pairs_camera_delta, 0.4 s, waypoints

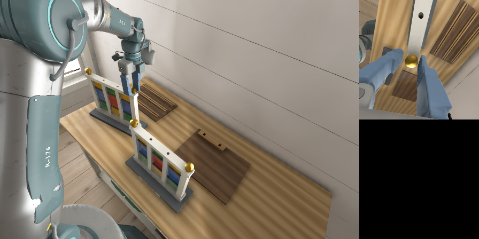R -193 -138 757, -11 67 73, 51 -60 62, 38. Base. Camera 1500, 11 -67 -73

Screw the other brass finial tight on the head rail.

position x=-17 y=-2 z=-1 rotation rx=+6.2 ry=-38.0 rz=-41.5
